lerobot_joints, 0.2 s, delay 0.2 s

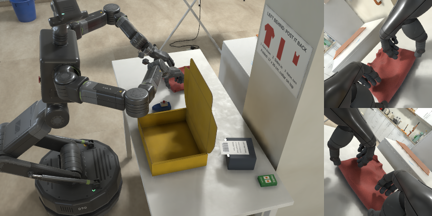R joints 103 40 -98 105 58 -46 47, 578 -69 47, 14 10 -99, 83 53 17, 43, tips 15 18 124, 21 76 125, 4 76 125, -12 77 122, -27 78 109. L joints 100 34 -94 110 46 -64 69, 563 46 47, 16 -5 -99, -94 30 -16, 43, tips 15 -18 124, 21 -76 125, 4 -76 125, -13 -77 122, -27 -79 109. Torso joints 176. Base. Camera 146 -1503 1187, 19 73 -66, 97 -25 0
{"right_j1.pos": 102.7, "right_j2.pos": 39.9, "right_j3.pos": -97.9, "right_j4.pos": 104.7, "right_j5.pos": 58.4, "right_j6.pos": -46.2, "right_j7.pos": 46.8, "right_grip.pos": 45, "right_thumb_x.pos": 14.8, "right_thumb_y.pos": 17.8, "right_thumb_z.pos": 124.2, "right_index_x.pos": 20.8, "right_index_y.pos": 76.0, "right_index_z.pos": 125.4, "right_middle_x.pos": 3.9, "right_middle_y.pos": 76.3, "right_middle_z.pos": 125.2, "right_ring_x.pos": -12.1, "right_ring_y.pos": 77.1, "right_ring_z.pos": 121.8, "right_little_x.pos": -27.4, "right_little_y.pos": 78.2, "right_little_z.pos": 109.4, "left_j1.pos": 99.9, "left_j2.pos": 34.0, "left_j3.pos": -94.2, "left_j4.pos": 109.6, "left_j5.pos": 45.7, "left_j6.pos": -64.2, "left_j7.pos": 69.4, "left_grip.pos": 45, "left_thumb_x.pos": 14.8, "left_thumb_y.pos": -18.0, "left_thumb_z.pos": 124.2, "left_index_x.pos": 20.8, "left_index_y.pos": -75.9, "left_index_z.pos": 125.5, "left_middle_x.pos": 4.2, "left_middle_y.pos": -76.3, "left_middle_z.pos": 125.0, "left_ring_x.pos": -13.0, "left_ring_y.pos": -76.6, "left_ring_z.pos": 121.7, "left_little_x.pos": -27.2, "left_little_y.pos": -78.7, "left_little_z.pos": 108.9, "t1.pos": 176.2, "forward.pos": 0.0, "left.pos": 0.0, "turn_left.pos": 0.0}

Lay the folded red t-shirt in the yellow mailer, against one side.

{"right_j1.pos": 101.0, "right_j2.pos": 39.3, "right_j3.pos": -99.7, "right_j4.pos": 104.0, "right_j5.pos": 55.2, "right_j6.pos": -44.2, "right_j7.pos": 48.8, "right_grip.pos": 45, "right_thumb_x.pos": 15.0, "right_thumb_y.pos": 17.6, "right_thumb_z.pos": 124.2, "right_index_x.pos": 20.7, "right_index_y.pos": 76.1, "right_index_z.pos": 125.3, "right_middle_x.pos": 3.9, "right_middle_y.pos": 76.4, "right_middle_z.pos": 125.1, "right_ring_x.pos": -12.1, "right_ring_y.pos": 77.2, "right_ring_z.pos": 121.8, "right_little_x.pos": -27.3, "right_little_y.pos": 78.4, "right_little_z.pos": 109.4, "left_j1.pos": 97.9, "left_j2.pos": 33.5, "left_j3.pos": -95.8, "left_j4.pos": 108.8, "left_j5.pos": 42.3, "left_j6.pos": -63.0, "left_j7.pos": 71.1, "left_grip.pos": 45, "left_thumb_x.pos": 14.9, "left_thumb_y.pos": -17.8, "left_thumb_z.pos": 124.2, "left_index_x.pos": 20.7, "left_index_y.pos": -76.0, "left_index_z.pos": 125.4, "left_middle_x.pos": 4.2, "left_middle_y.pos": -76.4, "left_middle_z.pos": 125.0, "left_ring_x.pos": -12.9, "left_ring_y.pos": -76.7, "left_ring_z.pos": 121.6, "left_little_x.pos": -27.1, "left_little_y.pos": -78.9, "left_little_z.pos": 108.8, "t1.pos": 176.7, "forward.pos": 0.0, "left.pos": 0.0, "turn_left.pos": 0.0}
